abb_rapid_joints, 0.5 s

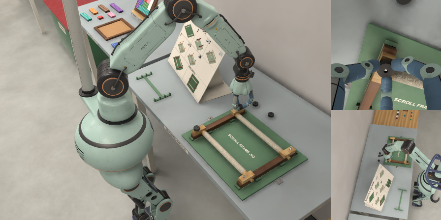R joints 22 38 101 3 36 75, 470 -192 64, 0 0 -100, -16 -99 0, 20, tips 0 -18 144, 16 8 144, -15 10 144. Torso joints 314. Base. Camera -298 -1018 1047, 33 67 -66, 86 -51 -10
MoveAbsJ [21.8,38.5,100.8,2.9,36.4,74.9], vmax, fine, tool0;
g_MoveTo 19.8;
Set_thumb [0.0,-18.2,144.5];
Set_index [16.1,8.0,144.2];
Set_middle [-14.5,9.9,144.3];
Set_torso [314.2];
Set_base [0.0,0.0,0.0];

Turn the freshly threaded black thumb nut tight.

MoveAbsJ [21.8,38.5,100.9,2.9,36.4,71.2], vmax, fine, tool0;
g_MoveTo 23.7;
Set_thumb [0.0,-19.8,144.5];
Set_index [17.5,9.7,144.2];
Set_middle [-17.3,10.3,144.5];
Set_base [0.0,-0.1,0.0];
